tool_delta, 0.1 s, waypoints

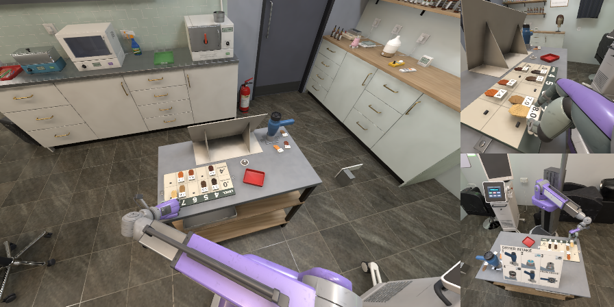R -269 772 352, -16 80 58, 97 0 26, 7, tips 15 29 121, 15 69 123, 7 33 70, -8 29 64, -17 31 56. Base. Head 20 50. Camera 818, 0 77 64, 100 0 0

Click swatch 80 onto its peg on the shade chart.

R520484519500500499493t506539479i508457482m500500500r500500499l501500501 B501500500 E497500
